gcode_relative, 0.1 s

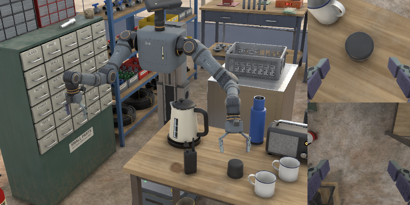R 641 -216 993, 0 0 -100, 0 100 0, 106. L 572 643 951, 52 25 -82, 44 -90 0, 106. Camera 2048 1053 1941, -79 -44 -43, -47 88 -4

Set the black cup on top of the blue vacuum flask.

T1 G91 G1 X-0.4 Y-0.1 Z0.0
T2 G91 G1 X7.3 Y3.7 Z-11.5
